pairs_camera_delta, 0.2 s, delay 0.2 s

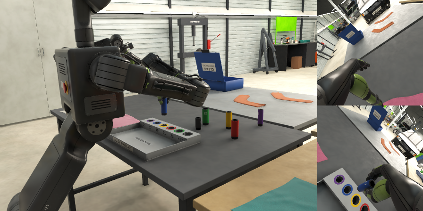R 24 -20 1320, 5 97 23, 60 -21 77, 19, tips 15 30 124, 24 64 125, 6 65 125, -10 43 56, -22 42 51. L -130 -178 1597, 6 97 24, -74 20 -64, 96, tips 15 12 123, 21 -106 124, 4 -106 125, -13 -107 122, -28 -104 102. Base. Camera 439, -5 -97 -23

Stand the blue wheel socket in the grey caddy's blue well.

R: position x=-36 y=+22 z=+13 rotation rx=-0.4 ry=-3.2 rz=-0.6 grip=-15 thumb thumb_x=+2 thumb_y=+18 thumb_z=-6 index index_x=-2 index_y=-10 index_z=-3 middle middle_x=+0 middle_y=-10 middle_z=-4 ring ring_x=+0 ring_y=-1 ring_z=+0 little little_x=+0 little_y=+0 little_z=+0 | L: position x=+0 y=+0 z=+0
